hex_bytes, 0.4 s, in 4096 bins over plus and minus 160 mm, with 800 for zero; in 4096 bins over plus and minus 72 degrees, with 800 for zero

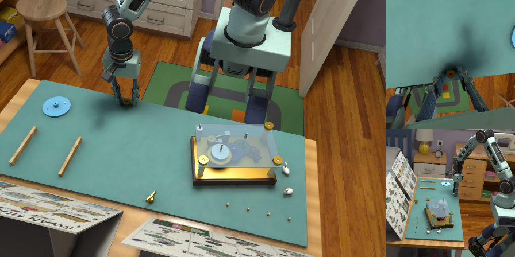R -150 736 680, 0 100 0, -100 0 8, 39. Base. Camera 772, 7 79 61, 100 -9 0

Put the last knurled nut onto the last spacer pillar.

8007FD800807801800FFF800800800
